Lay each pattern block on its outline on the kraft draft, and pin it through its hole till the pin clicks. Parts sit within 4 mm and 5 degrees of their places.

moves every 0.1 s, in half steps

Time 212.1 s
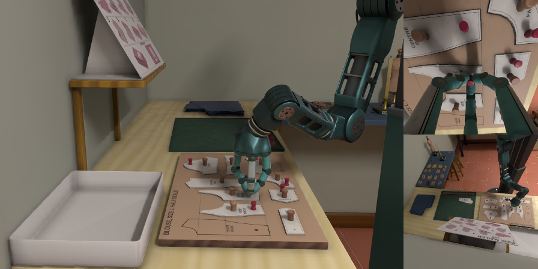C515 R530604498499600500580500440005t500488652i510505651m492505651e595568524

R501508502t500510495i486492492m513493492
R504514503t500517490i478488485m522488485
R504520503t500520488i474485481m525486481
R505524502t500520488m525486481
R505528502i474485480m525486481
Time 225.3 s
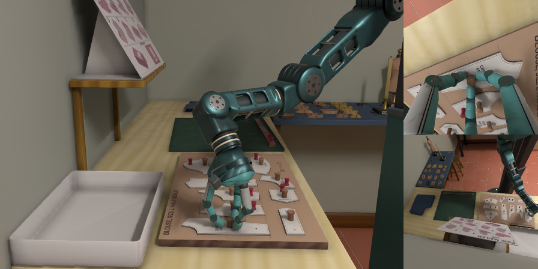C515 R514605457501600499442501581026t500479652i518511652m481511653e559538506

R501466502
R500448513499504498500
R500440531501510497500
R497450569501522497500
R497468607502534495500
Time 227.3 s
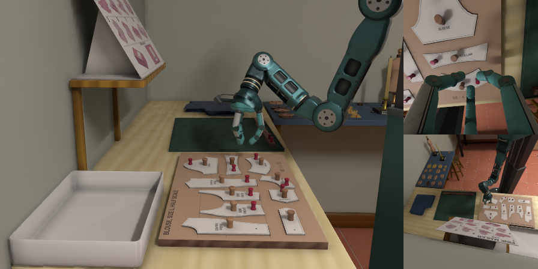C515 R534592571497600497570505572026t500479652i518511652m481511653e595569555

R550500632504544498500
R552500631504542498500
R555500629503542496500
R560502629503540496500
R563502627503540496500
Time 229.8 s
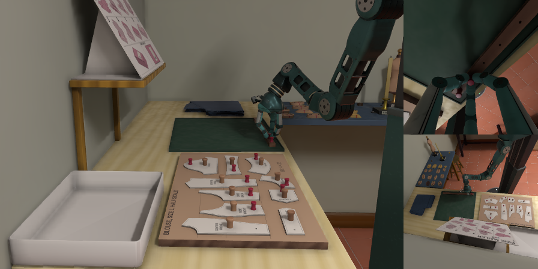C515 R564605631500600500599500514007t500488652i510506652m490506652e605566574

R500476500t500509495i489493493m511494493
R498458496t500508496m510494494
R491442478500496500500i490494494
R480436452499492498500
R466452412498484496500
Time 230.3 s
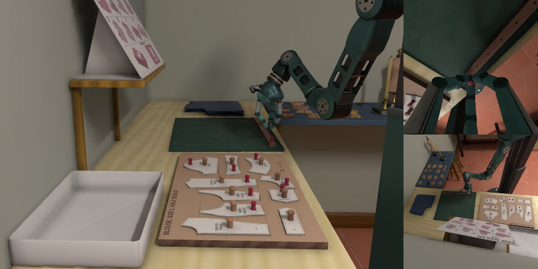C515 R561593624500600500598500518006t500489651i510506651m491505651e604566575

R455476382498478496500
R449494366499476498500
R450498364499476498500
R454500362499474498500
R457502360496474497500
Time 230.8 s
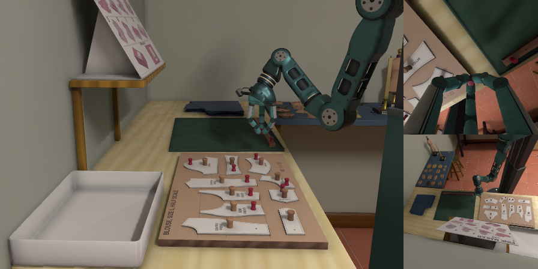C515 R550591594502600501593498537006t500489651i510506651m491505651e602570560

R460502361496474497500
R462500360497474499500
R464500359496474500500
R467500357496474500500
R467502357496474500500
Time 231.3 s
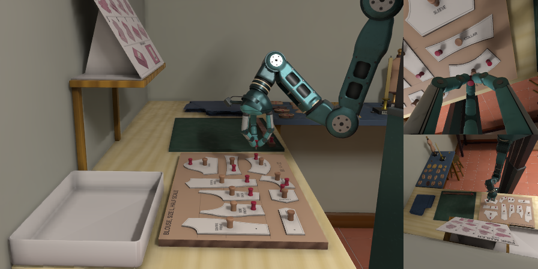C515 R540591554504600500581497559006t500489651i510506651m491505651e602572548

R469502356496474502500
R471500355496474502500
R472500357496476502500
R472500357498476501500
R475502355498476501500
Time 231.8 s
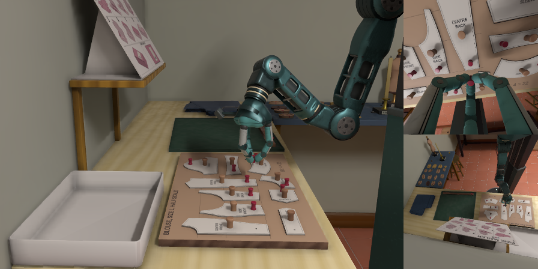C515 R533591518504600500566497575006t500489651i510506651m491505651e597571540

R477500354496476502500
R479500354496476502500
R481500354497478504500
R485502353497478504500
R489504355500478504500
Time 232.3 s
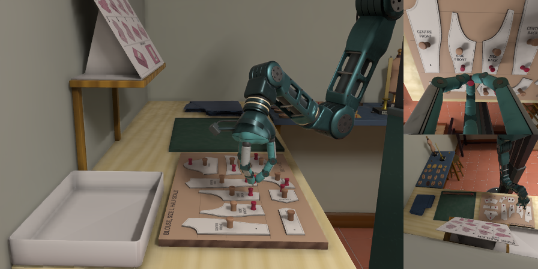C515 R529591480502600500549499587006t500489651i510506651m491505651e588566526

R490506363500480504500
R493510382499484503500
R494516406499488503500
R495520437497492504500
R496518462497494504500
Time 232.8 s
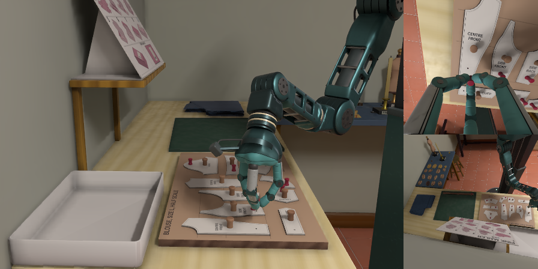C515 R528595456500600500539500592006t500489651i510506651m491505651e582560512

R496512484
hold
hold
hold
R501516502
R504532503t500508496i491494495m509494495
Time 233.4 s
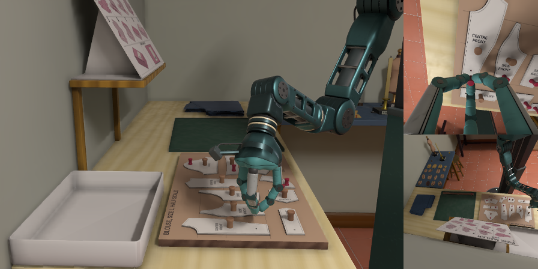C515 R528597455499600500538500593006t500489651i510506651m491505651e583560512

R504536503
R503528501
R500520500
R500514500
R500512500
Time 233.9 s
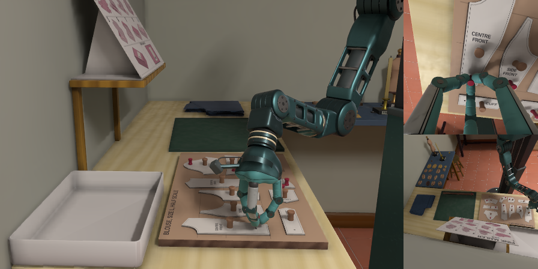C515 R528603455499600500538500593006t500489651i510506651m491505651e584561513

R503510501
R503510501
hold
hold
hold
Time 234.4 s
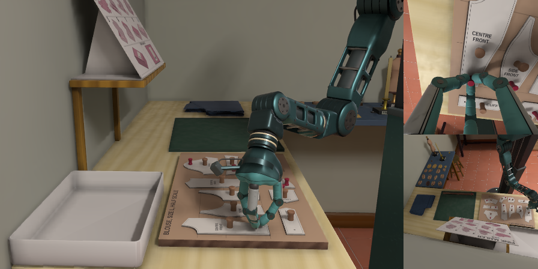C515 R528604455499600500538501593006t500489651i510506651m491505651e584561513

R501512502t500513492i484490489m516490489
R504518503t500520488i476485482m524486482
R505522504t500520487i475485481m524485481
R505524506t500519488i475485481m524486482
R505528506i475485481
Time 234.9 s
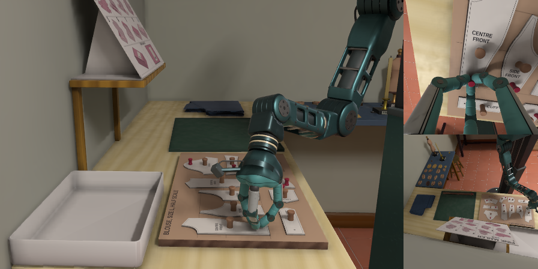C515 R528606455498600499538502593004t500491650i510506651m492505650e585561513

R505532506503500496500i475485481
R505538506t500518489m525486481
R506538508
hold
hold
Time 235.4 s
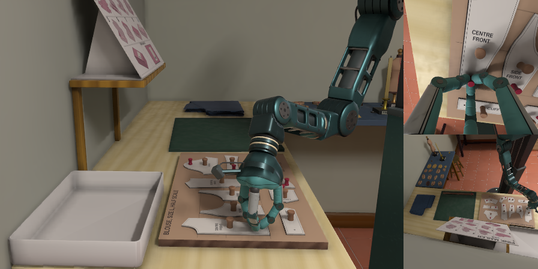C515 R528607455498600498538502593004t500490650i509505650m492505650e585562514

R505528506
R504516503
R501506502
R500498500
R500496500
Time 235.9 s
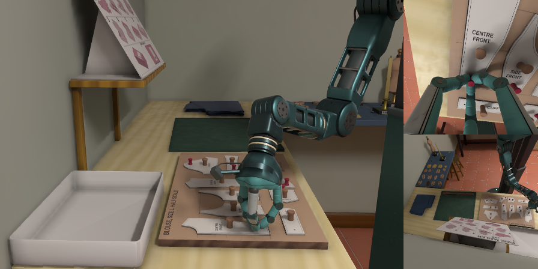C515 R528606455500600500538500593004t500490650i509505650m492505650e585561513

hold
hold
hold
Rt500514492i480489486m519489486
R500500500t500505497i493496496m507496496
Rt500499500i501500500m499500500
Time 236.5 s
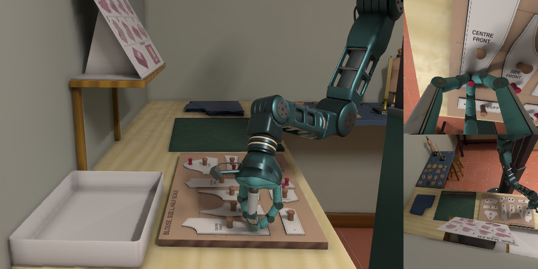C515 R528606455500600500538500593006t500489650i510506651m491505651e584561513

Rt500499500
Rt500498500i501501500m499501500
Rt500498500i502501500m499501500
Rt500495500i505503500m494503500
R501498502t500493501i506503501m492504501
R501482502i505503501
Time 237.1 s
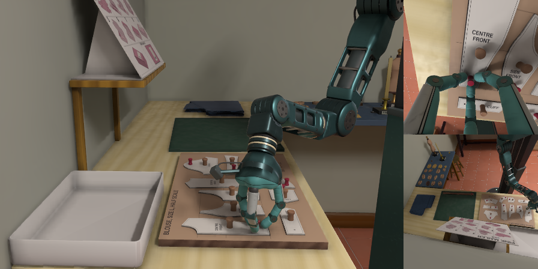C515 R528606455500600500538500593020t500482651i516509652m484509651e584561513

R500462504
R500440518500504500500t500498501
R501432542500508500500
R504448581499514498500
R505472619498518496500i501501500
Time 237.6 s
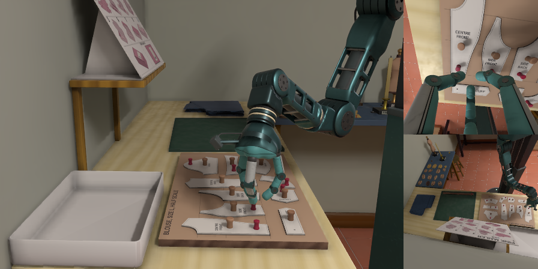C515 R529593463500600499543501590025t500479652i517510652m482511652e584562516

R508490638500522496500
R511498640500524496500
R516502640501524497500
R518502639501524497500
R519502638503526496500
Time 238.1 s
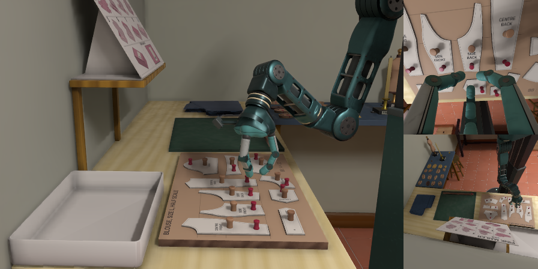C515 R532591498502600498560501580026t500479652i518511652m482511652e594569533

R522502639503526496500
R524502638504526498500
R527502639502526499500
R528502638502528499500
R528502638504528498500
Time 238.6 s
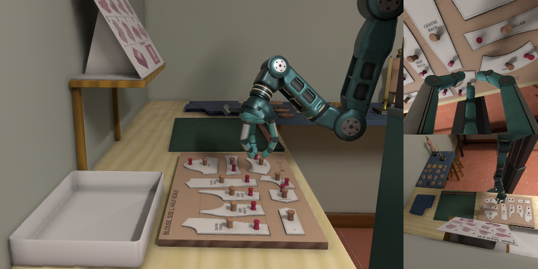C515 R538592534503600497577500564026t500479652i519511652m482511652e604572543

R530500637504528498500
R532502637504528498500
R533502638504530500500
R535502637504530500500
R536500636504528500500
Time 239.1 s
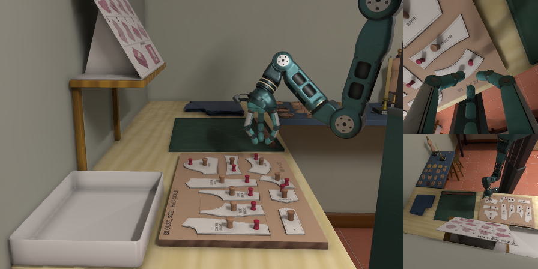C515 R547591572502600499592499540026t500479652i519511652m482511652e607572549

R538502636503528501500
R541502636503528501500
R544504635503528501500
R547508631503528501500
R545516623503526501500
